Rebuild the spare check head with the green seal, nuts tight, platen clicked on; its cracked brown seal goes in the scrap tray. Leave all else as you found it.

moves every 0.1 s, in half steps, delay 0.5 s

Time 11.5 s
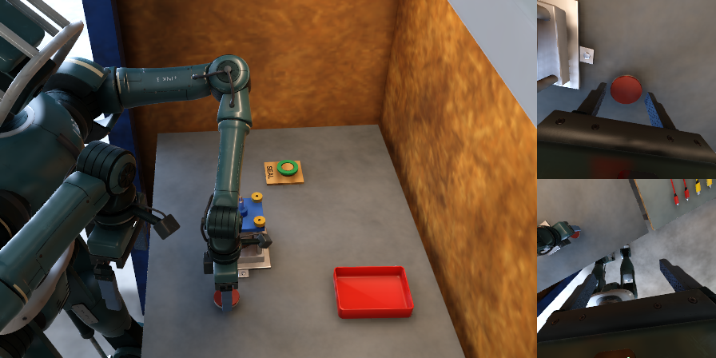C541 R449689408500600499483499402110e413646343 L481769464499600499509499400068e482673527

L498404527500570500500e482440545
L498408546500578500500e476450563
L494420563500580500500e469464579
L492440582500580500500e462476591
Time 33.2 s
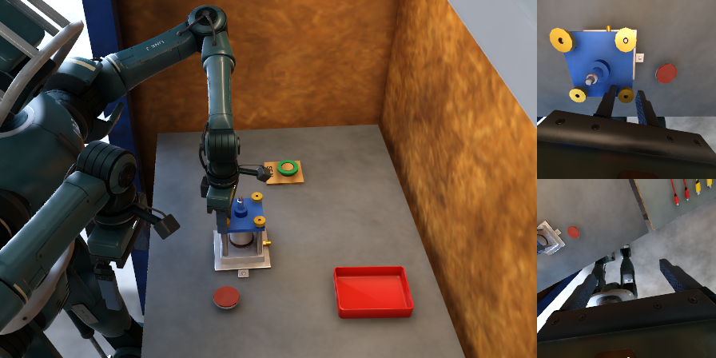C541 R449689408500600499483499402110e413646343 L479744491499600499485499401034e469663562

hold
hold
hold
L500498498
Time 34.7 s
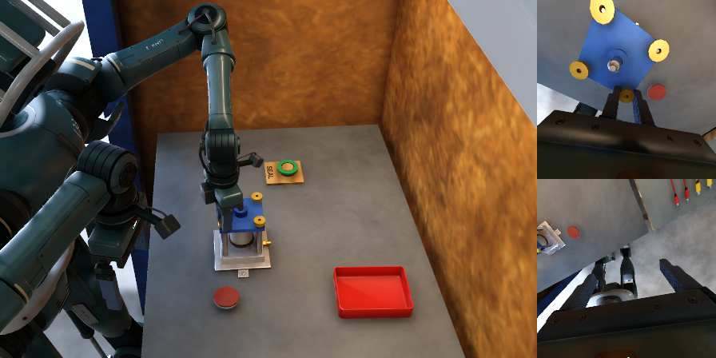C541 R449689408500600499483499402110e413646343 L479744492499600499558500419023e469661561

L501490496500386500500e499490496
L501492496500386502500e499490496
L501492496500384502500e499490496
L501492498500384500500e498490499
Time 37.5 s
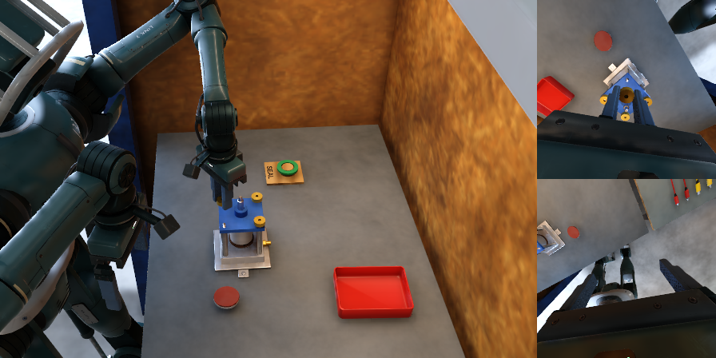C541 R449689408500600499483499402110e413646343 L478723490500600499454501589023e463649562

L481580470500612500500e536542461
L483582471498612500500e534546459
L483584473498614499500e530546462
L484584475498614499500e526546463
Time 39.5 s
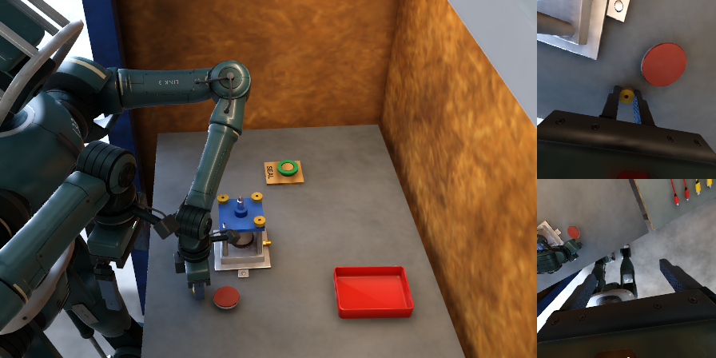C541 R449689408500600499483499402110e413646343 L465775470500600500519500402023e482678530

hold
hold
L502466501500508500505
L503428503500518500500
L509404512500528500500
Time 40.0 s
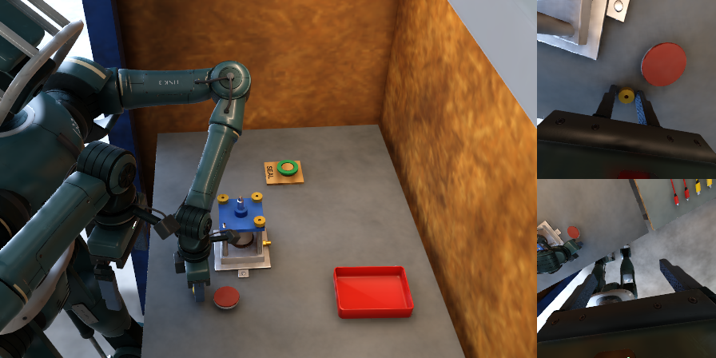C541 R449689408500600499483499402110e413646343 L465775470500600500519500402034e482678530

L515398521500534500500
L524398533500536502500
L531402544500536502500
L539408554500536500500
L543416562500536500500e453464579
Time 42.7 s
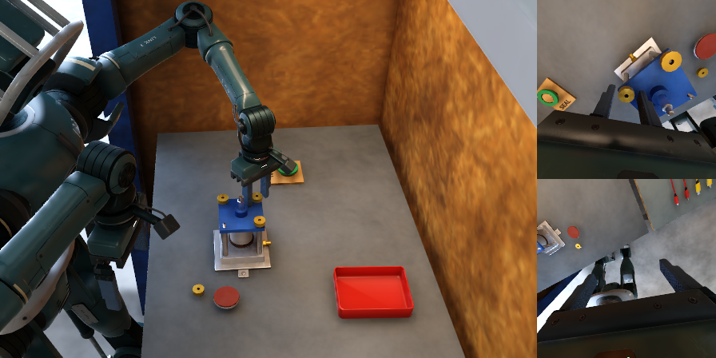C541 R449689408500600499483499402110e413646343 L497745513500600499424499435036e460667575

L502500500500406500500
L502500500500388500500e501492496
L502500500502388500500
L502500500502388500500
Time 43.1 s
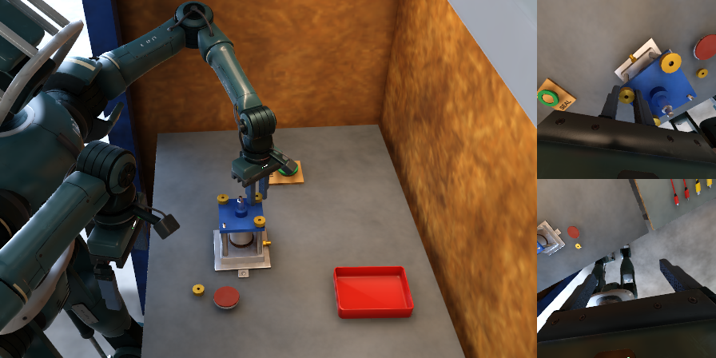C541 R449689408500600499483499402110e413646343 L497745513499600499426499432025e460667574

L501500498502388500500
L501500498500386500500e503494495
L501500498500386500500
L501500498500388500500e500510502
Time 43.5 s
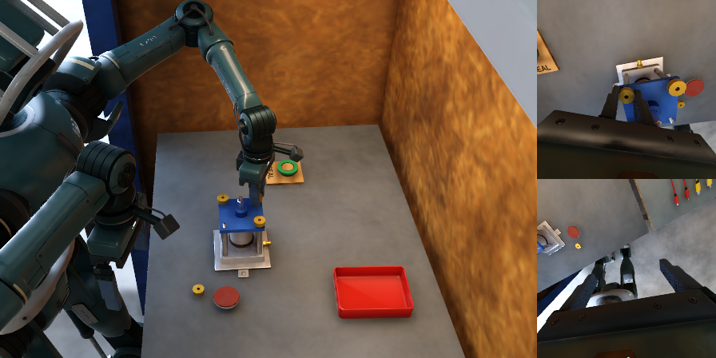C541 R449689408500600499483499402110e413646343 L497745513499600499499499400025e460665574

L501500498502388500500
L501500498502386500500
L501500498500388500500
L501500498500388500500e501496498
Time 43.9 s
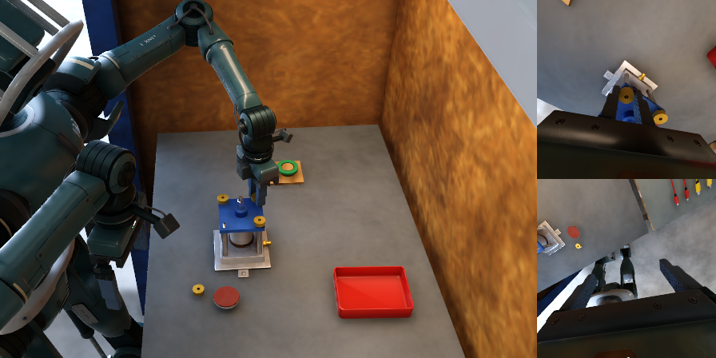C541 R449689408500600499483499401110e413646343 L497745513500600499566500425025e460665574

L501500498500386500500
L501500498500386500500
L503500497500388500500e501496498
L503500497500388500500
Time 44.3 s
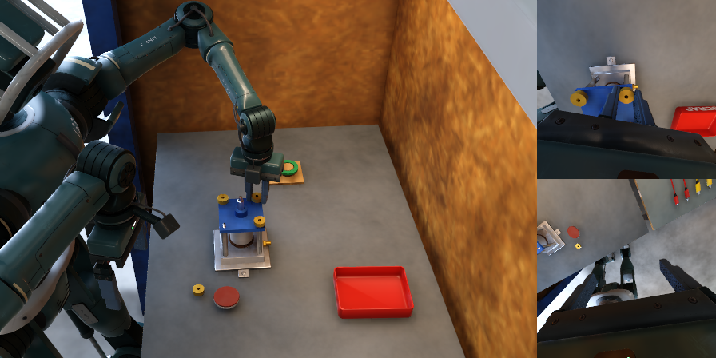C541 R449689408500600499483499402110e413646343 L497745513500600500600500498025e460667574

L503500497500388500500e501492496
L503500497500388500500
L503500497502386500500
L504500499502386500500
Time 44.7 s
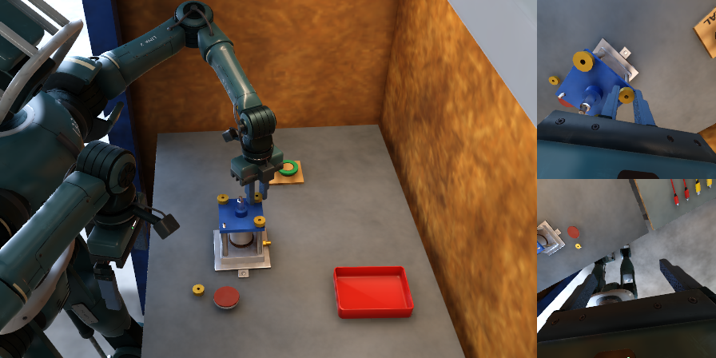C541 R449689408500600499483499402110e413646343 L497745513499600500569501573025e460666574

L504502499502388500500
L504502499502388500500
L504502499502386500500
L502502500502386500500
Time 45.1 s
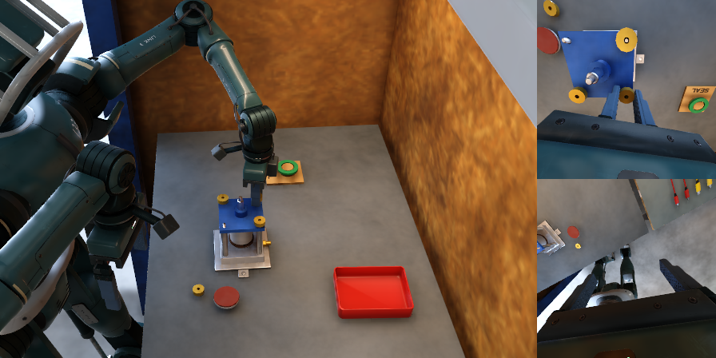C541 R449689408500600499483499402110e413646343 L497745513499600499493501600025e460665574

L502502500502388500500
L502502500502388500500
L502502500500394500500
L502502500500434500500
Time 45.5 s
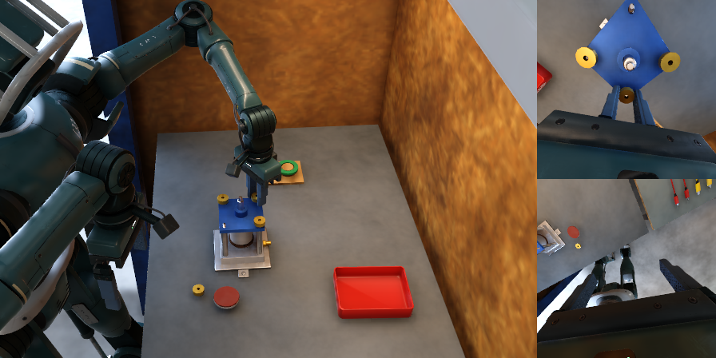C541 R449689408500600499483499402110e413646343 L497745513499600499415500553024e460666574

L502502500500476500500
hold
hold
L502502500500500500510
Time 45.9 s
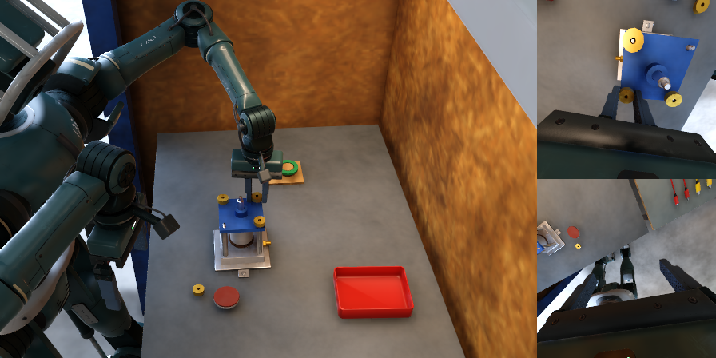C541 R449689408500600499483499402110e413646343 L497745513500600499402499479024e460666574

L502500500
hold
hold
L500500500500508500500
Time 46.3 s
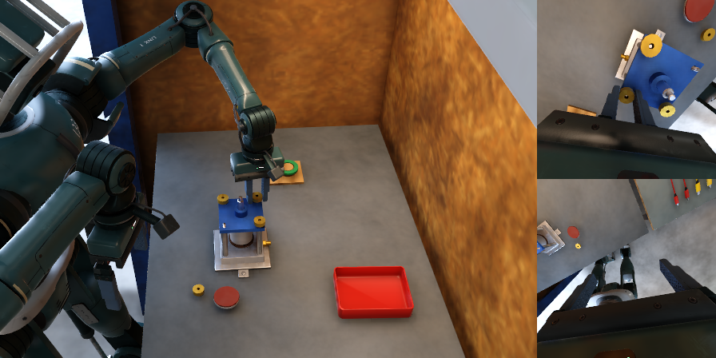C541 R449689408500600499483499402110e413646343 L497745513500600499403499474024e460666574

L500500500500548500500e501496498
L500500500500590500500
L500500500500612500500
L500500500500616500500
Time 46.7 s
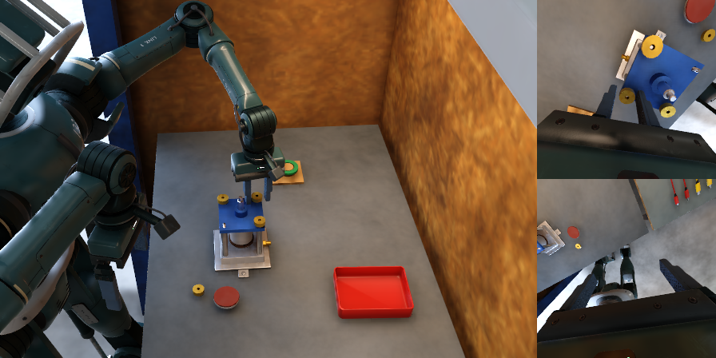C541 R449689408500600499483499402110e413646343 L497745513500600499403499474034e460666574

L500500500498616500500e500500500
L500500500498616500500
L500500500500616500500
L498500500500614500500
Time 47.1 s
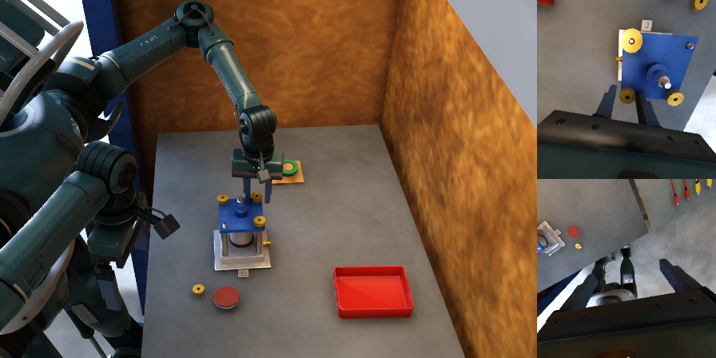C541 R449689408500600499483499402110e413646343 L497745512500600500408500539034e460666574

L500500500500614500500e500500500
L500500500498616500500
L500500500498616500500
L500500500500616500500e499500502
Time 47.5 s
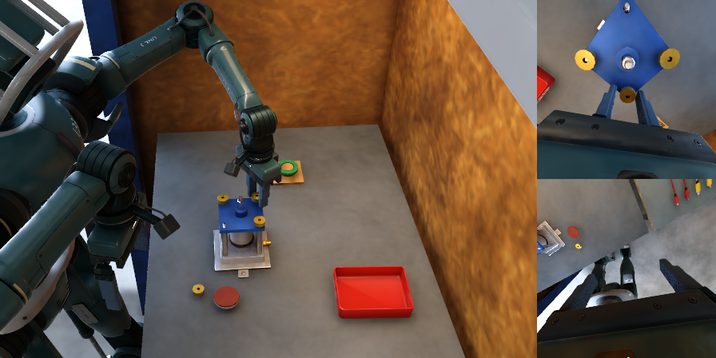C541 R449689408500600499483499402110e413646343 L497745512499600499460500592034e460667574

L500500500500616500500
L500500500498616500500
L500500500498614500500
L500500500500614500500e500498500
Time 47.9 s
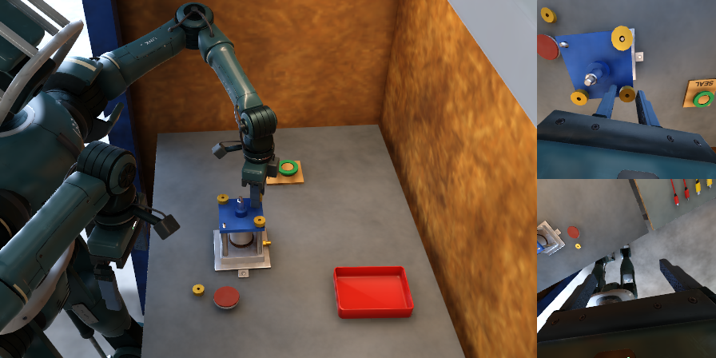C541 R449689408500600499483499402110e413646343 L497745512499600499542501591034e460668575

L500500500500616500500
L500500500498616500500
L500500502498616500500e499502502
L500500502500616500500
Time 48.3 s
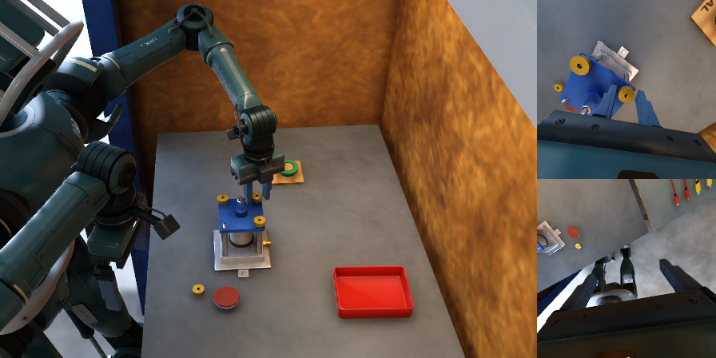C541 R449689408500600499483499402110e413646343 L497745512499600499598501517034e460669575

L500500500500616500500
L500500498500608500500
L500500500500568500500e500498500
hold
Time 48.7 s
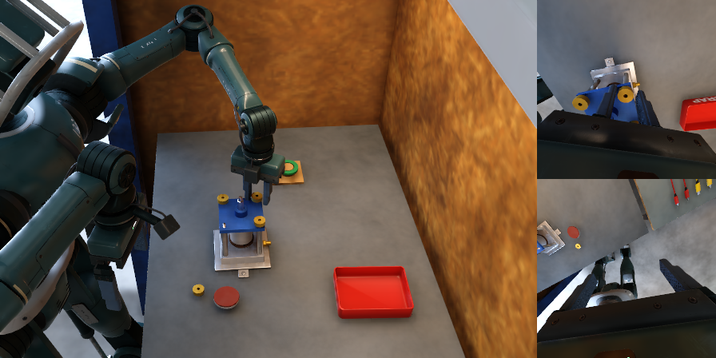C541 R449689408500600499483499401110e413646343 L497745513499600499584500445034e460669575

hold
hold
L500500500500500500466
hold
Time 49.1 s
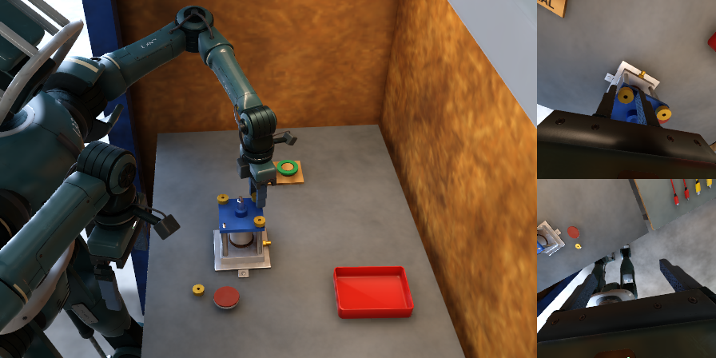C541 R449689408500600499483499402110e413646343 L497745513499600500527500404034e460669575

hold
hold
L501500498498474500500
L501500498500428500500
L501500498500396500500e501498498
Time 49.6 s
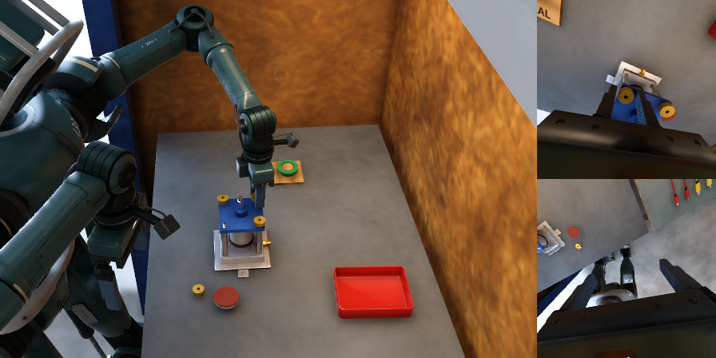C541 R449689408500600499483499402110e413646343 L497745513499600500525500403026e460669575

L501500498500386500500
L501500498500384500500e500492498
L501500498502382500500
L501500498502382500500
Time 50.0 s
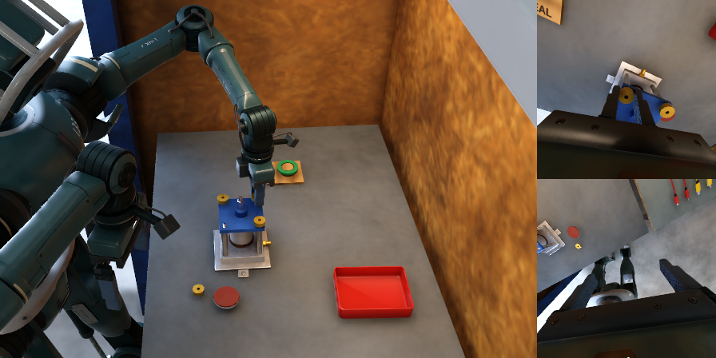C541 R449689408500600499483499402110e413646343 L497745513499600500547500412024e460669575

L501500498500382500500
L501500498500382498500e501496498
L503500497500384500500
L503500497500384500500
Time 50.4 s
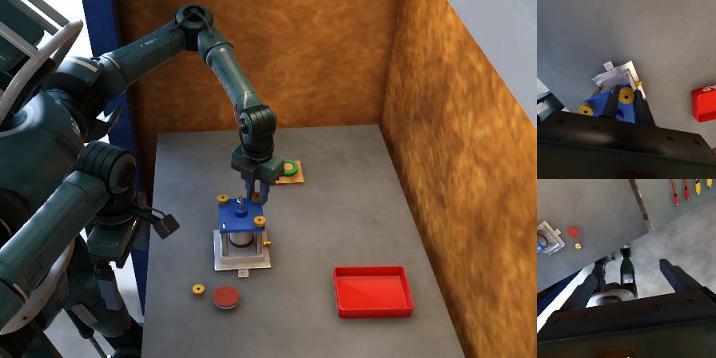C541 R449689408500600499483499402110e413646343 L497745513499600499594501466024e460668575

L503500497502382500500e501496498
L503500497501382498500
L503500497501384498500
L504500499502384500500e501494498
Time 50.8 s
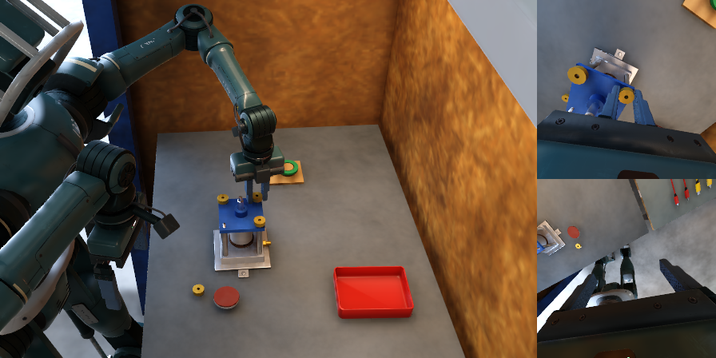C541 R449688408500600499483499402110e413646343 L497745513499600499581501558024e460668575

L504500499502382500500
L504500499502382500500
L504500499502384500500e501494498
L504502499502384500500
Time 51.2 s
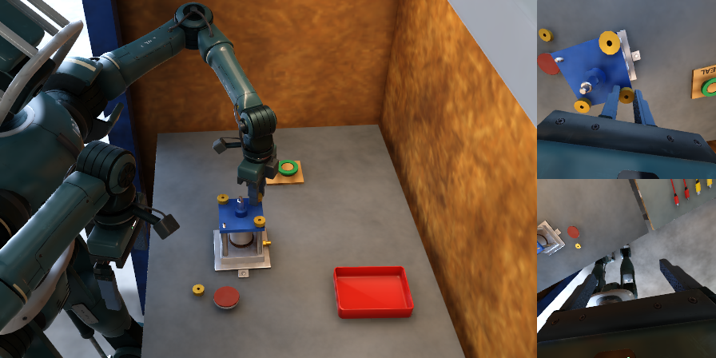C541 R449689408500600499483499402110e413646343 L497745513499600499509501600024e460668575

L504502499502382500500
L502502500502382500500e503494495
L502502500500382500500
L502502500500408500500
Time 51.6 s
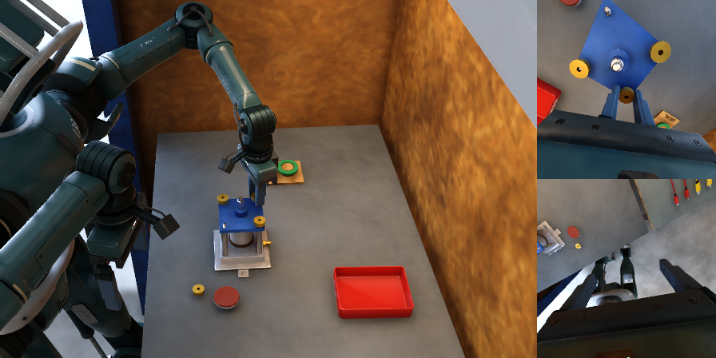C541 R449689408500600499483499402110e413646343 L497744513499600499431500572024e460667575

L502502500500456500500
L502502500500488500500
hold
hold
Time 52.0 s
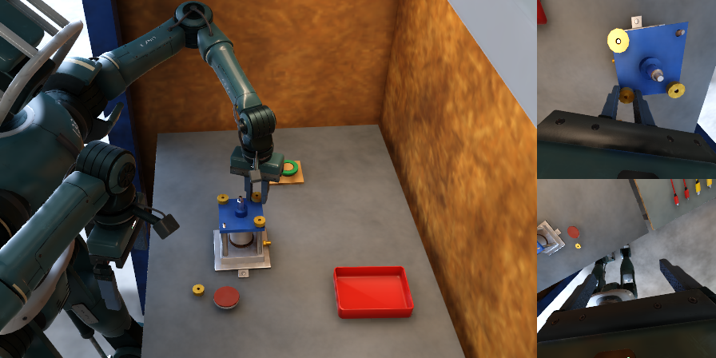C541 R449689408500600499483499402110e413646343 L497744513500600499400500505024e460666574

L502502500500500500510
L502500500
hold
hold
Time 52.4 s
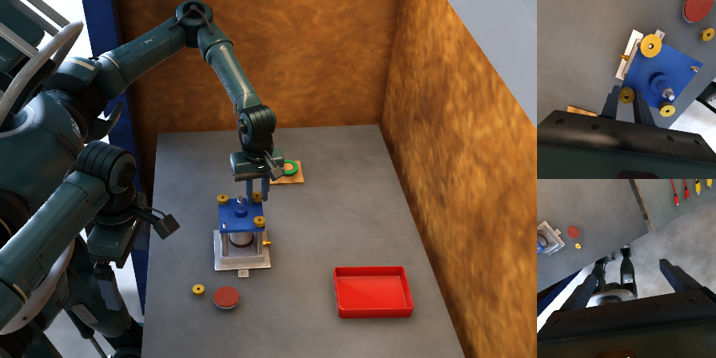C541 R449689408500600499483499402110e413646343 L497744513500600499403499474024e460666574

L500500500500528500500
L500500500500572500500e501496498
L500500500500604500500
L500500500500614500500
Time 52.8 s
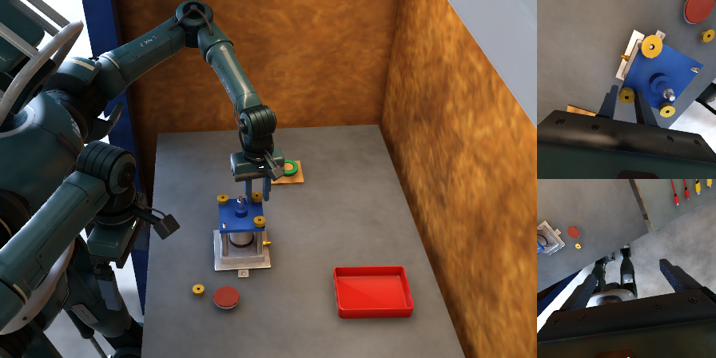C541 R449689408500600499483499402110e413646343 L497744512500600499404499474034e460666574

L498500500500616500500
L500500502498616500500e500502500
L500500500498616500500
L500500500500614500500
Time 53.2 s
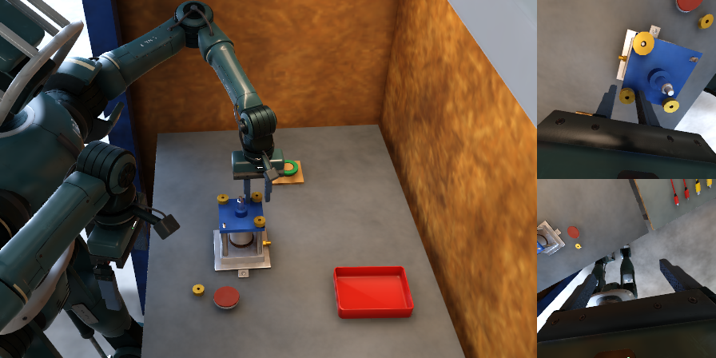C541 R449689408500600499483499402110e413646343 L497744512500600500400500508034e460666574

L500500500500614500500
L500500500500616500500e500500500
L500500500498616500500
L500500500498616500500
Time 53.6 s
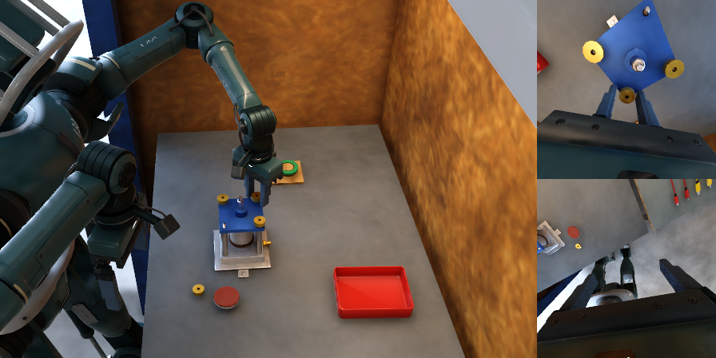C541 R449689408500600499483499402110e413646343 L497744512499600499450500587034e460667574

L500500500498614500500e500502500
L500500500500616500500
L500500500500616500500
L500500500498616500500e500502500
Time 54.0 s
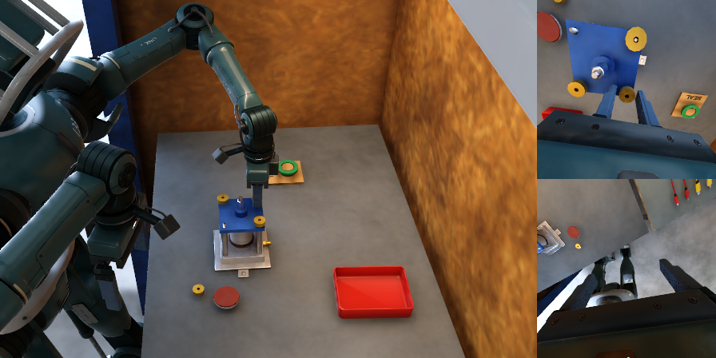C541 R449689408500600499483499402110e413646343 L497744513499600500522500597034e460667574

L500500500498614500500
L500500500498614500500
L498500500500616500500e500502500
L500500502500616500500
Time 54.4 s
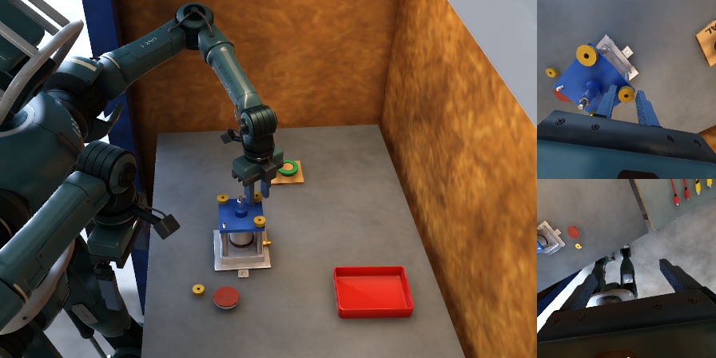C541 R449689408500600499483499402110e413646343 L497744512499600500588501547034e460668575

L500500500500616500500
L500500500498616500500e500502500
L500500500498590500500
L502500500500544500500
